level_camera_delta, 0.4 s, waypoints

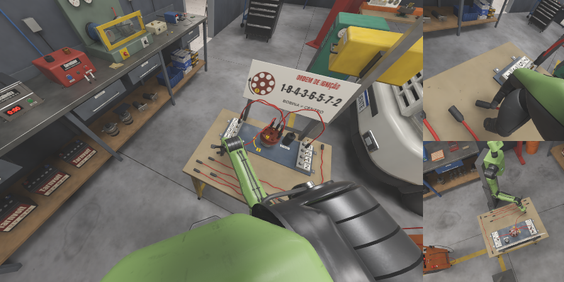R 59 706 401, -15 98 -11, 12 13 98, 9, tips 15 30 124, 15 64 125, 6 43 74, -10 40 66. Base. Head -18 56. Camera 799, 0 83 56, 100 0 0

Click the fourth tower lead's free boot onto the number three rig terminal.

R522526536515494496501t500500500i500500500m500500500r500500500 B500500500
